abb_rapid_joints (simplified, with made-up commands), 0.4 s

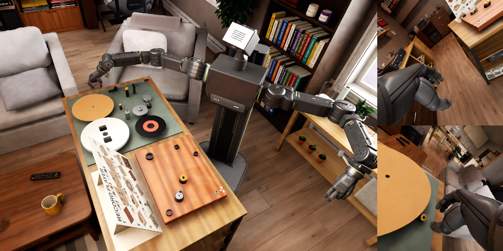R joints 121 110 -115 62 73 -53 9, 254 -808 66, 0 0 -100, 59 -81 0, 30, tips 13 18 104, 20 60 106, 5 61 105, -9 34 55, -18 32 50. L joints 83 101 -76 88 112 -66 -37, 401 565 176, 0 0 -100, -94 35 0, 43, tips 12 -12 104, 20 -67 105, 5 -67 105, -8 -34 56, -18 -33 50. Torso joints 645. Base. Camera 1131 220 1067, -63 -27 -73, -45 89 6
T_ROB_R: MoveAbsJ [121.3,110.3,-114.7,61.6,72.7,-53.0,9.4], v10, fine, tool0;
T_ROB_R: g_MoveTo 29.9;
T_ROB_R: Set_thumb [12.7,17.9,104.4];
T_ROB_R: Set_index [19.5,60.1,105.6];
T_ROB_R: Set_middle [5.4,60.6,105.3];
T_ROB_R: Set_ring [-8.7,33.8,55.1];
T_ROB_R: Set_little [-17.7,32.4,50.2];
T_ROB_L: MoveAbsJ [82.9,101.3,-76.0,87.9,112.4,-66.3,-36.8], v10, fine, tool0;
T_ROB_L: g_MoveTo 42.5;
T_ROB_L: Set_thumb [12.4,-12.0,104.5];
T_ROB_L: Set_index [20.1,-67.0,104.8];
T_ROB_L: Set_middle [5.1,-67.3,105.0];
T_ROB_L: Set_ring [-8.0,-33.8,55.5];
T_ROB_L: Set_little [-17.6,-33.2,50.2];
Set_torso [645.2];
Set_base [0.0,0.0,0.0];

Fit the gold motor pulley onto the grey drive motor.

T_ROB_R: MoveAbsJ [118.2,109.8,-117.8,67.0,63.8,-52.6,30.8], v60, fine, tool0;
T_ROB_R: g_MoveTo 30.1;
T_ROB_R: Set_thumb [12.8,17.8,104.4];
T_ROB_R: Set_index [19.6,60.2,105.6];
T_ROB_R: Set_middle [5.4,60.1,104.9];
T_ROB_R: Set_ring [-8.8,33.8,55.4];
T_ROB_R: Set_little [-18.1,32.4,50.2];
T_ROB_L: g_MoveTo 42.7;
T_ROB_L: Set_thumb [12.4,-11.9,104.5];
T_ROB_L: Set_middle [5.1,-67.1,105.0];
T_ROB_L: Set_little [-17.4,-33.3,50.3];
